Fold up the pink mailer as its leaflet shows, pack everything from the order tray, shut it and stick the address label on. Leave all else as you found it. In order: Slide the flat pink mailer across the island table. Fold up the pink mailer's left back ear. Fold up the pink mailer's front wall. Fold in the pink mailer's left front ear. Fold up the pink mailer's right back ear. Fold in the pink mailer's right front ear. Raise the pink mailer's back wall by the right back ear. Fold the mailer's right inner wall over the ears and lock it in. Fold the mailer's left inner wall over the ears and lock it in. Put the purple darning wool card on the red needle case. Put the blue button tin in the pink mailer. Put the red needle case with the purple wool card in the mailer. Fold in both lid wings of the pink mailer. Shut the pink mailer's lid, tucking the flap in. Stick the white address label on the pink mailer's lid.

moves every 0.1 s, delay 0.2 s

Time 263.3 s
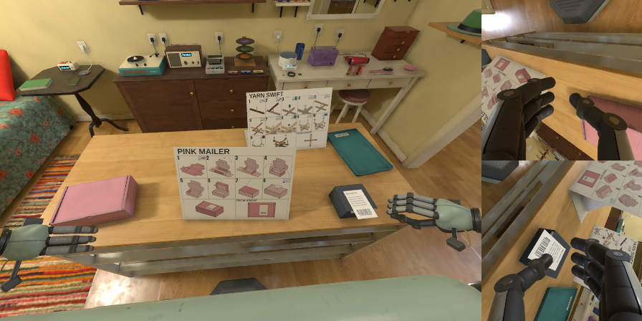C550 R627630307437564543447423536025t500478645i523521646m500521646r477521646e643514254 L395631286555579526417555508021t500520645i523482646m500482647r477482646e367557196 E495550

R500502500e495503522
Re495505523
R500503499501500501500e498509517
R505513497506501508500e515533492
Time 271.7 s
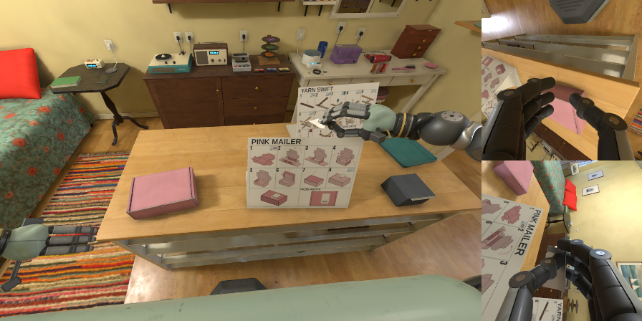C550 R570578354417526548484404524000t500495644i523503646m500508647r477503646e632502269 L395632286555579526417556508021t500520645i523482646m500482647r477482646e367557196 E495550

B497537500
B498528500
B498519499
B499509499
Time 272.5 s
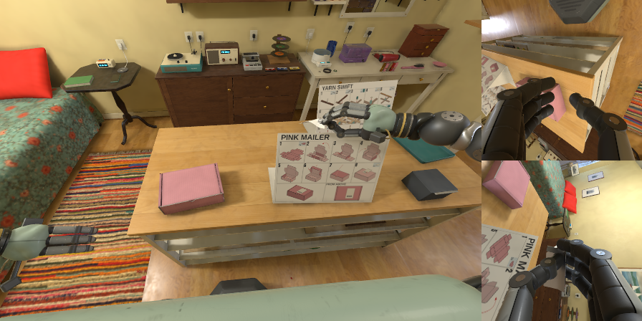C550 R570578354417526549484404524000t500495644i523502645m500508647r477503646e632502269 L395631286555579526417555508021t500520645i523482646m500482647r477482646e367557196 E495550

hold
hold
hold
Rm500483491r500496498
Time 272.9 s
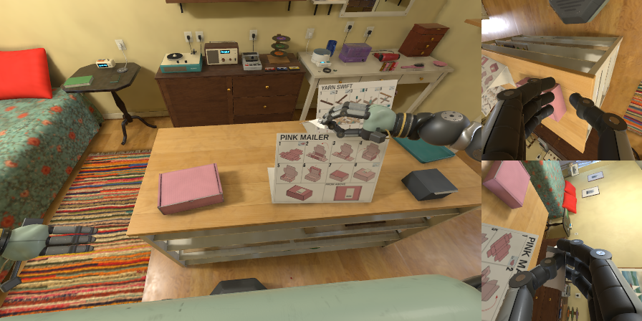C550 R570578354417526548484404524000t500495644i523502645m500508647r477503646e632502269 L395632286555579526417555508021t500520645i523482646m500482647r477482646e367557196 E495550

Re506505493
Re513511485
Re516515481
R501500499e516516481
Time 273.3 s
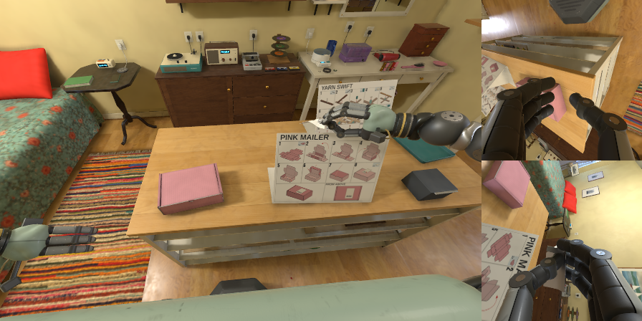C550 R570578354417526548484404524000t500495644i523502645m500508646r477503646e633503268 L395631286555579526417555508021t500520645i523482646m500482647r477482646e367557196 E495550

R501500499e515517482
Re514518483
Re513519484
R501500499e512520485
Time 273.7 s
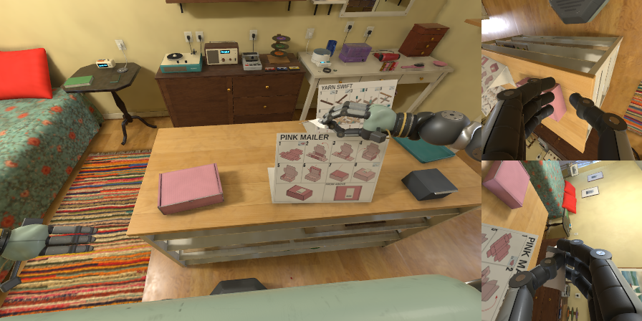C550 R570578354416526548484404524000t500495644i523502645m500508646r477503646e639510260 L395631286555579526417555508021t500520645i523482646m500482647r477482646e367557196 E495550

Re511520486
Re509519488
Re508519489
Re507519490
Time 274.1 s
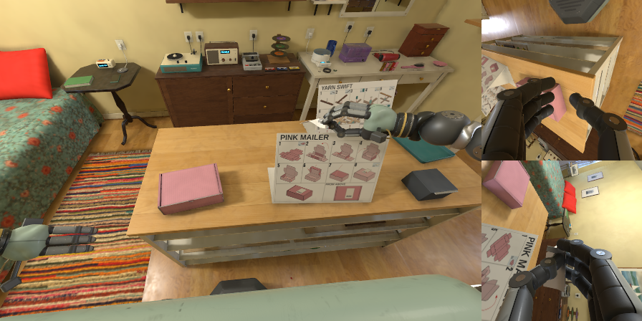C550 R570578354416526548484404524000t500495644i523502645m500508646r477503646e645519253 L395632286555579526417555508021t500520645i523482646m500482647r477482646e367557196 E495550

Re506519492
R489501499e505519497 L505500510499499501500
R468501499e505524504 L514500529497498502500
R453503499 L520500542495497503500
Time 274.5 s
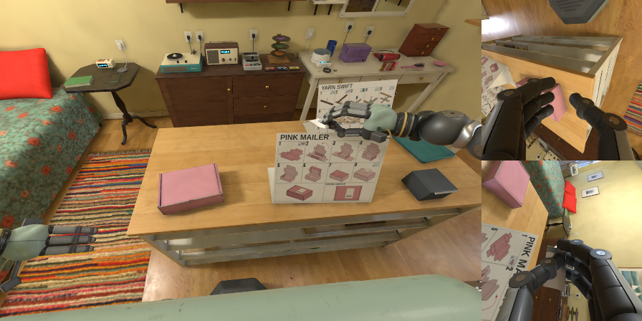C550 R570578354416526548484404524000t500495644i523502645m500508646r477503646e648527249 L395631286555579526417555508021t500520645i523482646m500482647r477482646e367557196 E495550

R449504500 L522500547494496504500
R451503500 L522499546494496504500
R454502499e490582523 L522499543495496503500
R453502497e481568530 L522499542495497503500
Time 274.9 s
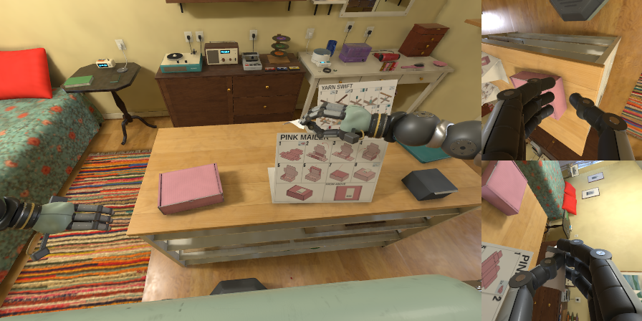C550 R552579354416526548484404524000t500495644i523502645m500508646r477503646e650544253 L403631302551583523415552501021t500520645i523482646m500482647r477482646e361554214 E495550

R450504497500500500500e475556534 L521499544495497504500
R452507498 L520500544495496504500
R454510497t500511495i500501500 L521500544495496503500
R455514495 L523499545495496503500
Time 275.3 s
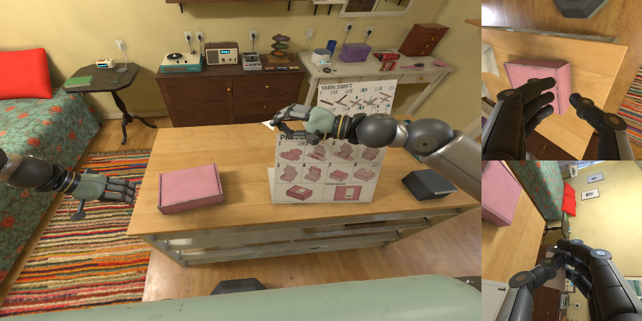C550 R530580354416526548484404524000t500495644i523502645m500508646r477503646e642576266 L412631322546587518412547492021t500520645i523482646m500482647r477482646e360548240 E495550

R461517496 L522499545496496504500e523487557
R465519496 L522499544496497504500e527488555
R467522494 L523497546495497504500
R469525494 L518499536496497503500
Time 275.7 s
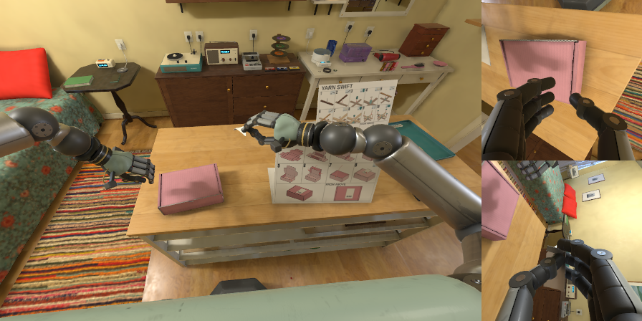C551 R511586353416526548484404524000t500495644i523503646m500508646r477503646e630591277 L422631342540591513411542483021t500520645i523482646m500482647r477482646e368543265 E495550

R470528495 L509500516
R470529493
R470529492 L499499498
R472529494
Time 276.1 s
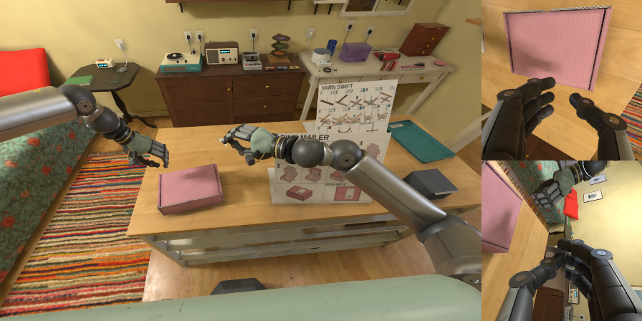C551 R496597350416526548484404524000t500495644i523503646m500508646r477503646e619602280 L429631356536593508410537478021t500520645i523482646m500482647r477482646e378541282 E495550

R473531495500500501500
R472531495
R471530494
R470531493
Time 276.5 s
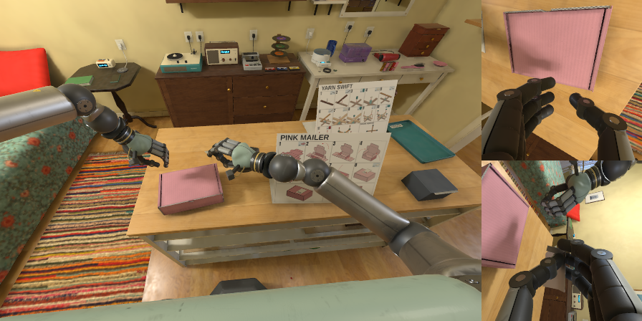C551 R483610348416526547484404524000t500495644i523503646m500508646r477503646e608613278 L429630357537593509410538478021t500520645i523482646m500482647r477482646e378541283 E495550

R471530493i500499500r500497499
R472531494
R472530494e476512496
R477524495
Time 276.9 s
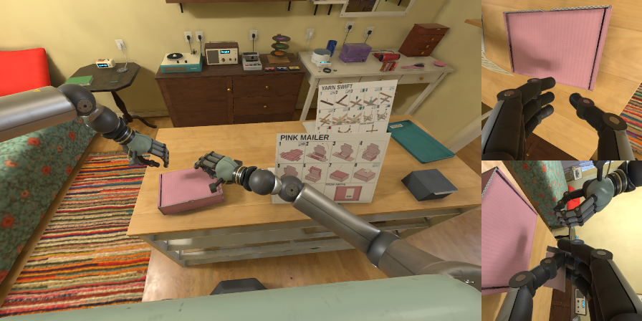C551 R470623346416526547484404524000t500495644i523503646m500508646r477503646e597621275 L429630357537593509410538478021t500520645i523482646m500482647r477482646e378541283 E495550

R489513496
hold
hold
R501500500
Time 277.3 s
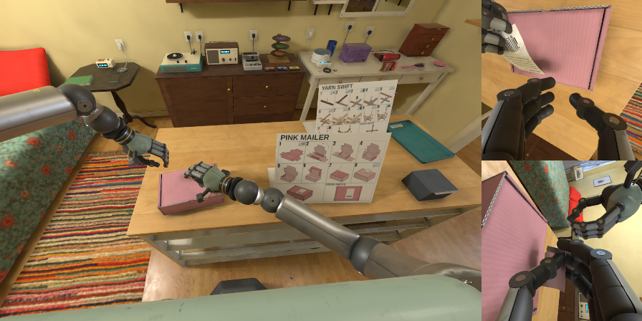C551 R461633344416526547484404524000t500495644i523503646m500508646r477503646e589625274 L429630357537593509410538478021t500520645i523482646m500482647r477482646e378541283 E495550

L500501499
hold
hold
hold
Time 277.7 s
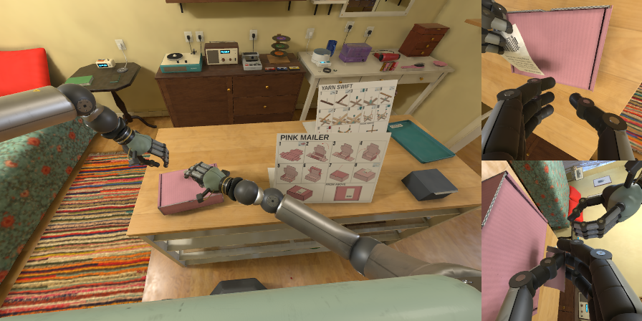C551 R461633344416526547484404524000t500495644i523503646m500508646r477503646e589625274 L429630357537593509410538478021t500520645i523482646m500482647r477482646e378541283 E495550

R497508503498500500500 L519508503498495500500
R493517506496499499500 L538515506496490500500
R495520503492499498500 L545519508495488500500
R500520497488500497500 L544518508495488499500e521509524
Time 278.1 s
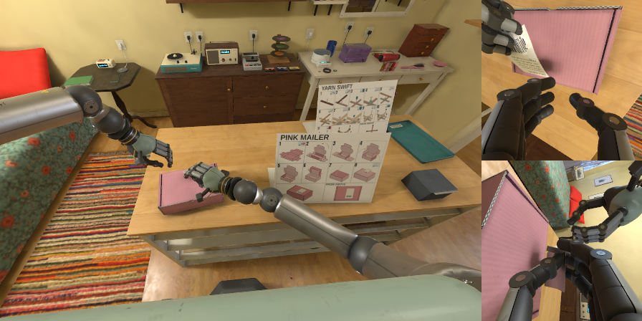C550 R460635346416527547484405526000t500495644i523503646m500508646r477503646e588625275 L435633358536593509411537473021t500520645i523482646m500482647r477482646e380542285 E495550

R502518493486500496500 L541518506496489499500
R502516492486500496500 L536519505497490500500
R502511496491500498500 L522520503498494500500
R501504498497500499500 L511520502
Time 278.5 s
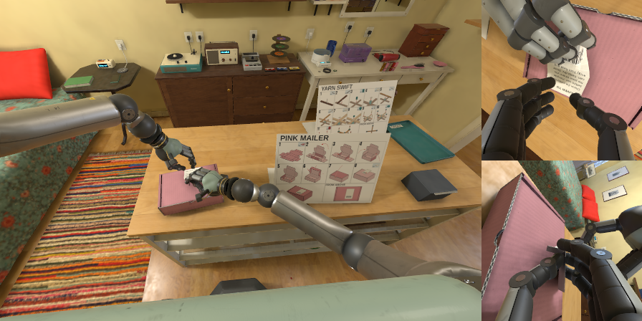C551 R459644344417539541479412542000t500495644i523503646m500508646r477503646e585625276 L453641361535593508418535455021t500520645i523482646m500482647r477482646e389547295 E495550

L503515500
L500509498
R500500499 L499506498
L499507498
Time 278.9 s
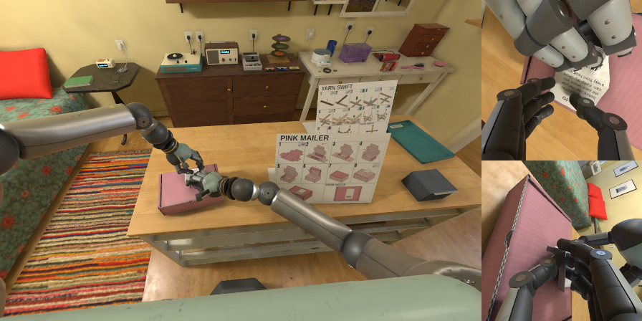C551 R460646343418542539478414547000t500495644i523503646m500508646r477503646e585625277 L457649362535593508420535451021t500520645i523482646m500482647r477482646e394553299 E495550

L499505499
hold
Lt500502501
Lt500503501
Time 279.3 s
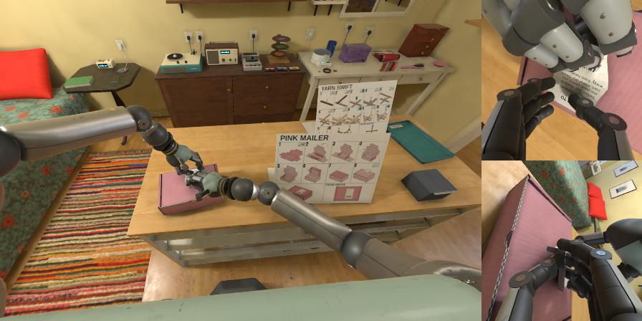C550 R460646344418542539478414547000t500495644i523503646m500508646r477503646e585625277 L457650362535593508420535451019t500518644i523482646m500482647r477482646e394553299 E495550

R500501499 Lt500504502
hold
Lt500505502
L500501499
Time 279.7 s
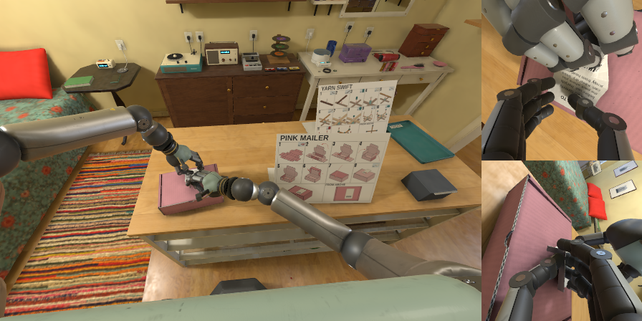C550 R460646344418542539478414547000t500495644i523503646m500508646r477503646e585625277 L457650362535593508420535451018t500518644i523482646m500482647r477482646e394553299 E495550

L500494499t500505502
L501486497t500505502
L504489489t500501500
L506499482t500499499
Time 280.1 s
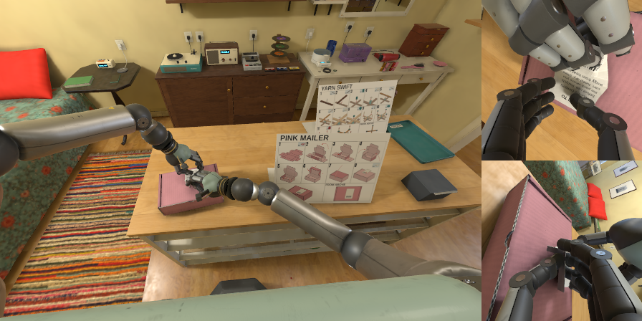C551 R460646343418542539478414547000t500495644i523503646m500508646r477503646e585625277 L457647362535593508420535452022t500522646i523482646m500482647r477482646e393552298 E495550

L503511486t500498499e496502496
L500517495
L499512499
Rt500509496m500487494r500499500 L500508498
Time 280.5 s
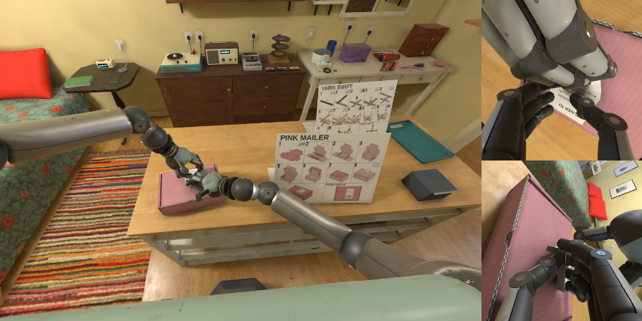C550 R460646344418543539478415547000t500495644i523503646m500508646r477502646e585624277 L458648357535593509420535452019t500519644i523482646m500482647r477482646e391552296 E495550

Rt500503499m500495498r500501500 Lt500506502
Rt500499500i500501500m500501500 Lt500507503
Lt500508504
Rt500500499i500501500m500501500r500502500 Lt500509504
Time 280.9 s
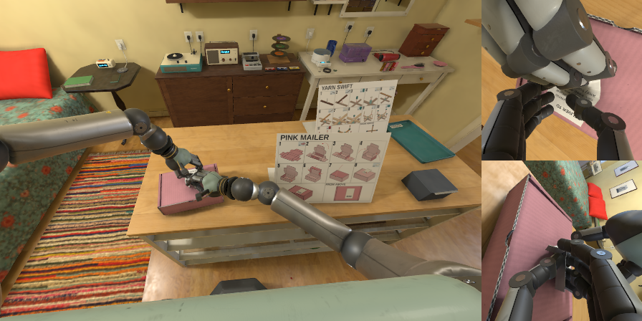C550 R460646344418543539478415547000t500494645i523503646m500508647r477502646e585625277 L458649357535593508420535452015t500515642i523482646m500482647r477482646e391552297 E495550

Rt500501499i500502500m500501500r500502500 Lt500510504
Rt500500499i500504500m500503500r500504500 Lt500511504
Rt500496498i500508500m500507499r500509500 Lt500511504
Rt500492498i500510501m500509500r500512501 Lt500512504
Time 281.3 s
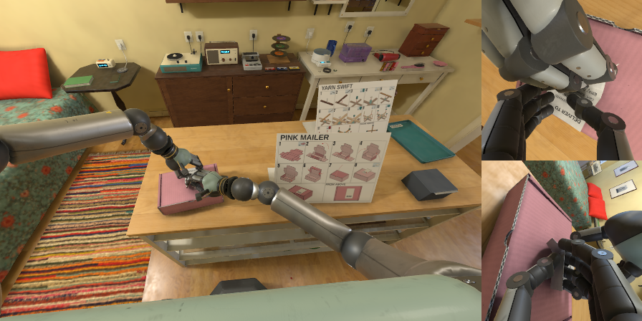C551 R459646344418542539478414547002t500489646i523505646m500509647r477503646e585625277 L458649357535593508420535452017t500516644i523482646m500482647r477482646e391552297 E495550

Rt500493498i500509501m500507500
Rt500495498m500503501 Lt500512503
Rm500499500r500503500 Lt500512503
Rm500499500 Lt500513503
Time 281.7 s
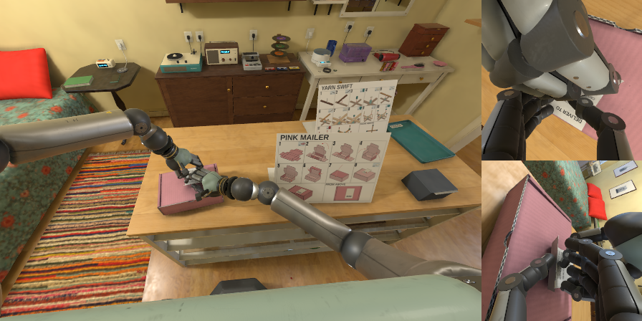C550 R459645344418542539478414547019t500480645i523515647m500517646r477514646e584625277 L458649357535593508420535452018t500518645i523482646m500482647r477482646e391552297 E495550

Rt500501499r500501500
Rt500502500 Lt500513503
Rt500503500 Lt500513503
Rt500503500
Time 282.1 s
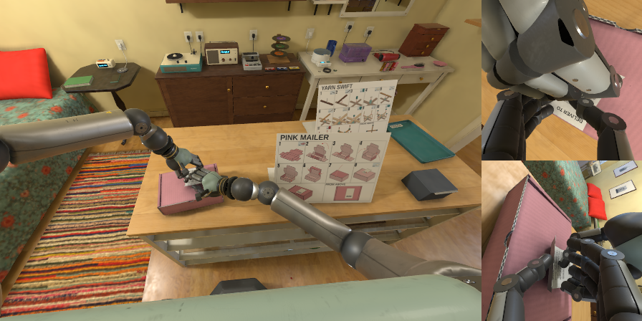C550 R459645344418542539478414547021t500478644i523516647m500517647r477516646e584625277 L458649357535593509420535452019t500519645i523482646m500482647r477482646e391552297 E495550

R500500498497500499500t500504500 Lt500513503
R500500496495500499500 Lt500514503
R500499494496500499500t500504500
R501499491
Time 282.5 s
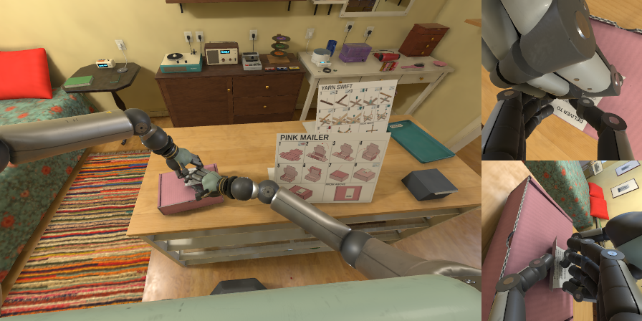C550 R459645343418544537477416549019t500480645i523516647m500517647r477516646e584624278 L458649358535593509420535452020t500519645i523482646m500482647r477482646e391552297 E495550

R502499490
R502499489t500505498
R502499489
R503501490t500501499 Lt500511502
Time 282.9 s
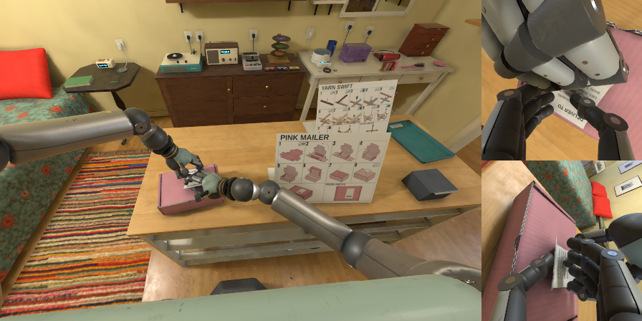C550 R460645340419545536477417551017t500482645i523516647m500517647r477516646e585625277 L458649357535593508420535452022t500521645i523482646m500482647r477482646e391552297 E495550

R502501492t500499500
R502501492t500498501 Lt500510502
R502501490
R502501489 Lt500509503
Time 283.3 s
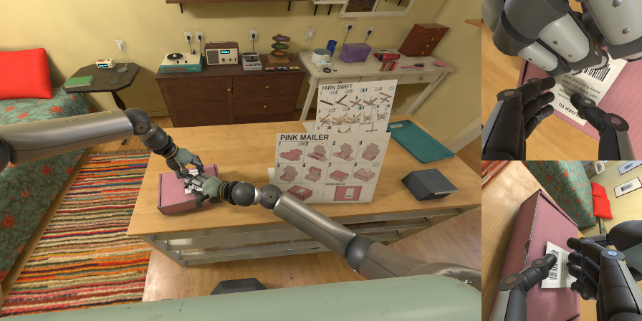C550 R461645337419545536477417551016t500483644i523516647m500517647r477516646e586625275 L458649357535593508420535452022t500521644i523482646m500482647r477482646e391552297 E495550

R502501493
hold
Lt500508503
hold
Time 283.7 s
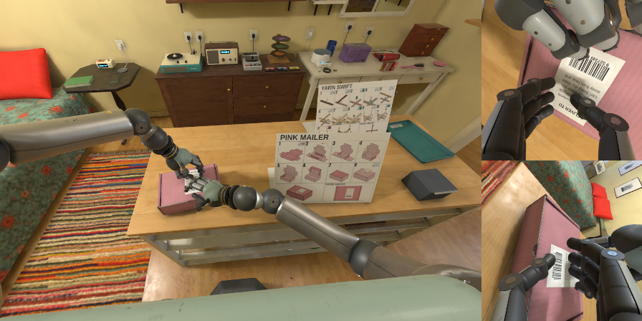C550 R462645333419545536477417551017t500482645i523516647m500517647r477516646e588626273 L458649357535593509420535452022t500521644i523482646m500482647r477482646e391552297 E495550

Lt500508503
hold
R509495494504500501500t500497500i500504500m500503500r500504500 Lt500508503
R524486486512500503500t500493500i500507500m500507500r500507500
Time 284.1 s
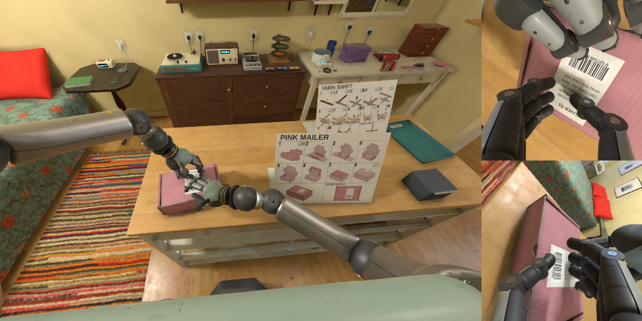C550 R462645333419545536477417551017t500482645i523516647m500517647r477516646e588626272 L458649357535593508420535452021t500520645i523482646m500482647r477482646e391552297 E495550

R538481485513499501500t500490500i500510500m500510500r500510500e543490480 L500501499t500508503
R546480494508497497500t500488500i500511500m500511500r500511500e547479498 L500493499
R548481503504495494500t500488500i500512500m500512500r500512500 L502491494t500506502
R548481506503494492500t500488500i500512500m500512500r500512500 L505495486t500499499
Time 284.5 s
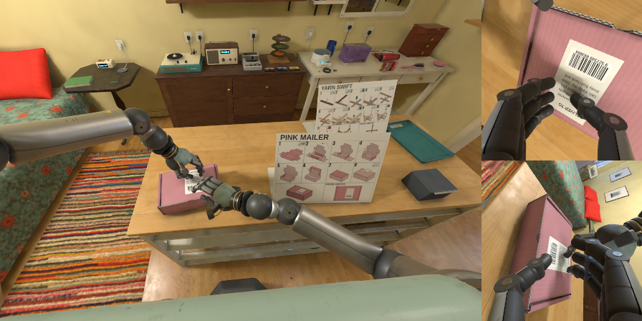C550 R474639329418539541477411539031t500475645i523524647m500524647r477524646e599624266 L458648357535593508420534452023t500523646i523482646m500482647r477482646e391552297 E495550

R550481507503493492500t500488500i500512500m500512500r500512500 L505505483t500495498
R551481507502493492500t500491500 L502514489t500494498
R539486505501495493500 L499514497
R518495503 L499508499
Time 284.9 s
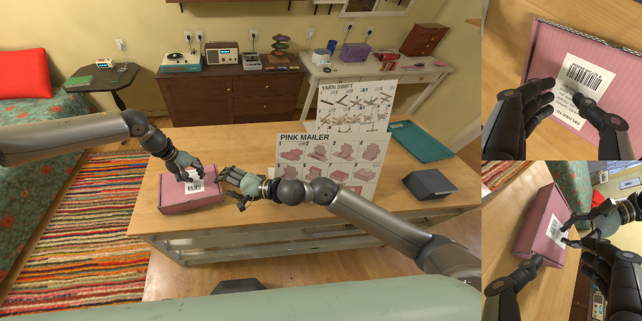C550 R495630332419547536464413532058t500462645i523538647m500538647r477537646e618609271 L460648352535593508420535452024t500524646i523482646m500482647r477482646e389552295 E495550

hold
L500506500
L501500500
Rt500499500 L501491500t500504502
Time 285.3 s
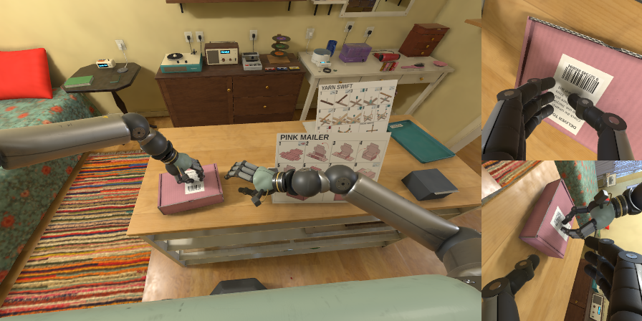C550 R503627333420550534459414531064t500458645i523541647m500541647r477540646e626601272 L459650352535593508420534451018t500518644i523482646m500482647r477482646e389553295 E495550

L503488494
L506493483t500501500
L505505482
R500500499 L501515490e499505499
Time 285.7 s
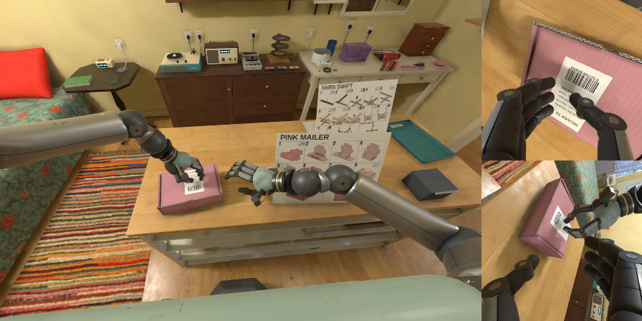C551 R503627333420550534459414531065t500458645i523541647m500541647r477540646e626601272 L460646350535593508420534451021t500521645i523482646m500482647r477482646e388552293 E495550

L499515497
L499508499
L500506500
Lt500504502
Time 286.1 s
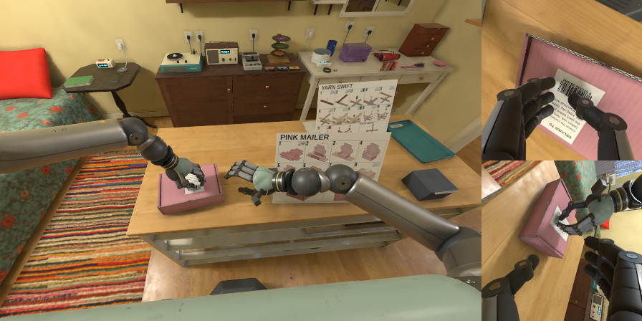C550 R503627333420550534459414531065t500458645i523541647m500541647r477540646e626601272 L460650346535593508420534452018t500517643i523482646m500482647r477482646e386553293 E495550

L500500500
L501490500t500505503
L502487495t500505502
L506493484t500502501
L505505482t500499499
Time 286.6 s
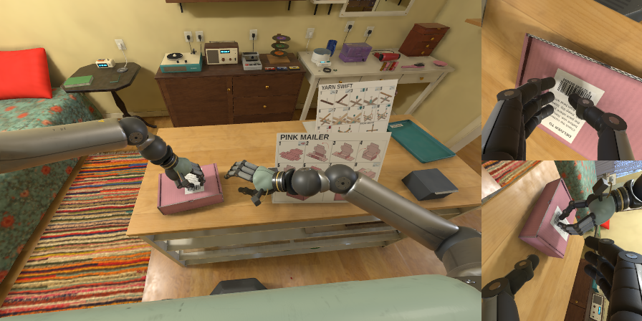C551 R503627333420550534459414531065t500458645i523541647m500541647r477540646e626601272 L460648346535593508420534451020t500520645i523482646m500482647r477482646e386552292 E495550

L501515490
L498516497
L499509499
Lt500503502
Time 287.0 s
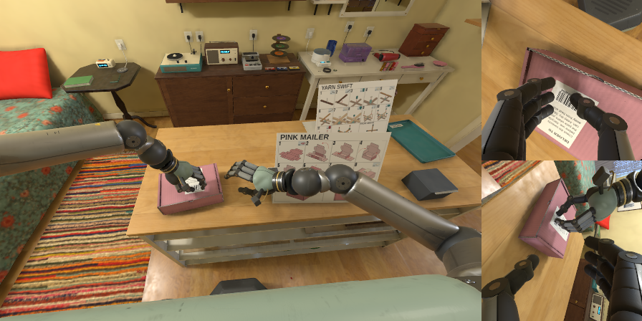C550 R503627333420550534459414531065t500458645i523541647m500541647r477540646e626601272 L462649341535593509420535452021t500521645i523482646m500482647r477482646e384553291 E495550

hold
L499495500t500510503i500495500m500496500r500496500
L495477499t500515503i500492500m500492500r500492500e494485495
L483466496t500515501i500489500m500489500r500489500
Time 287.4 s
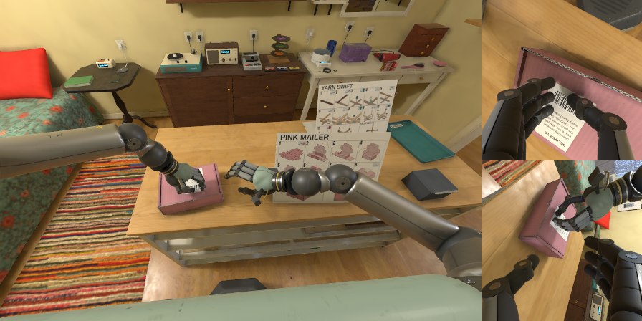C550 R503627333420550534459414531065t500458645i523541647m500541647r477540646e626601273 L461650341535593508420534451017t500517643i523482646m500482647r477482646e384554291 E495550

L468470491t500512500i500488500m500488500r500488500
L458479488t500508499i500490500m500490500r500490500
L454481489m500494500
L454482490
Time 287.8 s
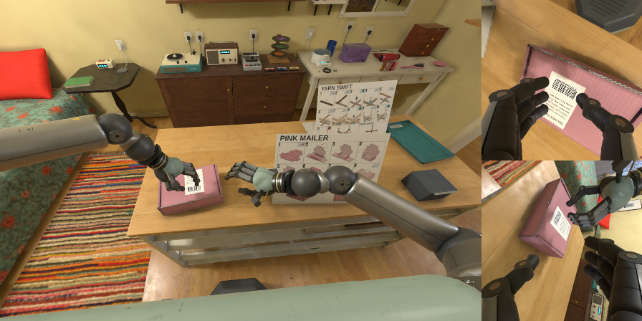C551 R502628333420550533459414531065t500458645i523541647m500541647r477540646e625601272 L454640339535593509420534452042t500532646i523472647m500472647r477472647e378548284 E495550

L455483489
L455482489
L455482489
L465487491
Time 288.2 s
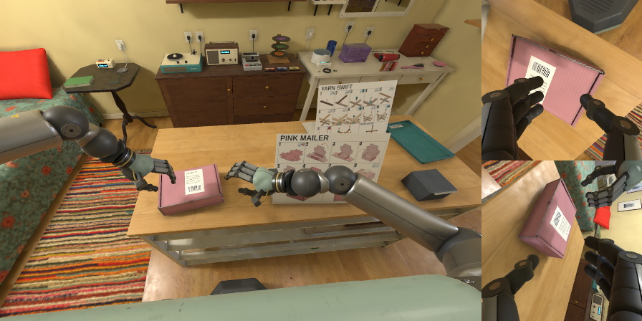C551 R503628333420550534459414531065t500458645i523541647m500541647r477540646e626601272 L434631335535593509420535452052t500536645i523466646m500466647r477466646e369546269 E495550

L484494495
hold
L501501500
hold
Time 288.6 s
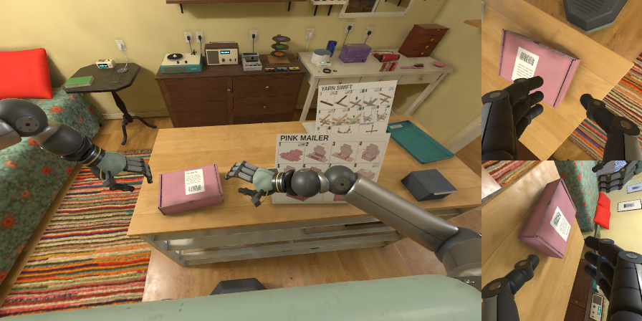C550 R503628333420550534459414531065t500458645i523541647m500541647r477540646e626601272 L419626332535593509420535452052t500536645i523466646m500466647r477466646e365545259 E495550

hold
hold
R500501498
L501500499
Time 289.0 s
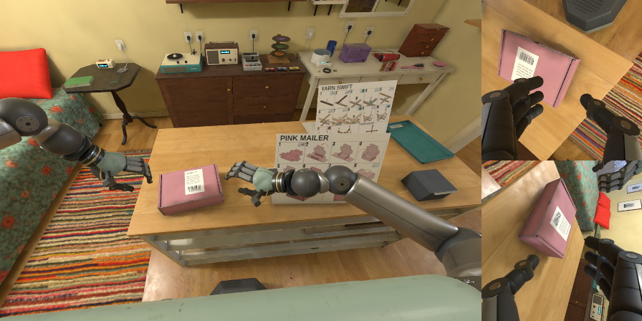C550 R503628333420550534459414531065t500458645i523541647m500541647r477540646e626601272 L419626332535593508420535452052t500536645i523466646m500466647r477466646e365545259 E495550

hold
hold
hold
L501501499
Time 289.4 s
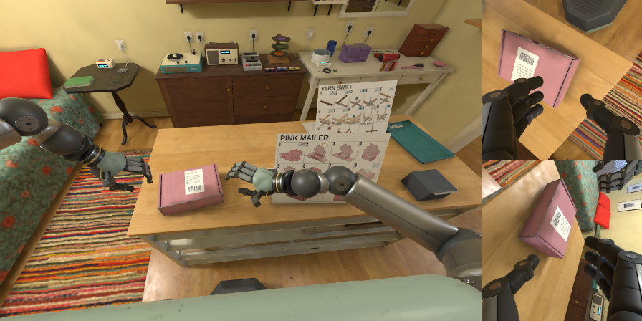C551 R502628333420550534459414531065t500458645i523541647m500541647r477540646e626601272 L419626331535593508419534452052t500536645i523466646m500466647r477466646e365545259 E495550

hold
hold
hold
hold
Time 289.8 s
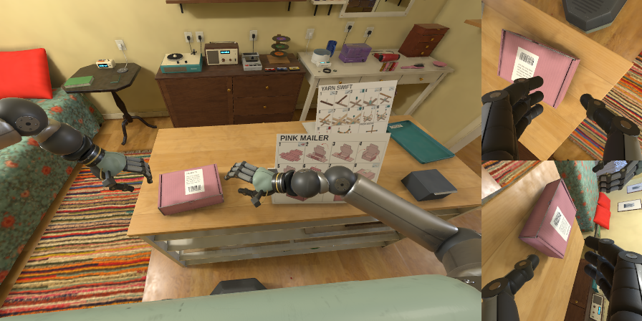C550 R502628333420550534459414531065t500458645i523541647m500541647r477540646e626601272 L419626331535593508419534452052t500536645i523466646m500466647r477466646e365545259 E495550

done
